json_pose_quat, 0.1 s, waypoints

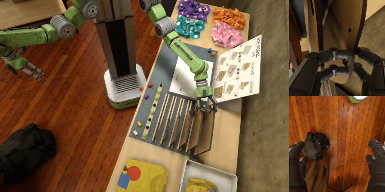R 267 -549 222, 0 0 -100, 54 84 0, 126, tips 18 -74 147, 18 74 147, -18 74 147, -18 -74 147. L 742 330 152, 85 -3 -52, 20 94 27, 0, tips 18 31 142, 18 16 121, -18 16 122, -18 29 148. Base. Camera 943 -100 1028, -41 14 -90, 29 96 1
{"right": {"position": [0.267, -0.549, 0.222], "rotation": [0.001, -0.279, -0.960, 0.001], "gripper": 0.126, "thumb": [0.018, -0.074, 0.147], "index": [0.018, 0.074, 0.147], "middle": [-0.018, 0.074, 0.147], "ring": [-0.018, -0.074, 0.147]}, "left": {"position": [0.742, 0.330, 0.152], "rotation": [0.485, 0.158, 0.857, 0.070], "gripper": 0.000, "thumb": [0.018, 0.031, 0.142], "index": [0.018, 0.016, 0.121], "middle": [-0.018, 0.016, 0.122], "ring": [-0.018, 0.029, 0.148]}, "base": [0.000, 0.000, 0.000]}

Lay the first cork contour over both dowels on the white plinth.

{"right": {"position": [0.268, -0.549, 0.222]}, "left": {"position": [0.743, 0.330, 0.151], "rotation": [0.487, 0.158, 0.856, 0.070], "gripper": 0.005, "thumb": [0.018, 0.036, 0.141], "index": [0.018, 0.016, 0.120], "middle": [-0.018, 0.017, 0.119], "ring": [-0.018, 0.034, 0.147]}}
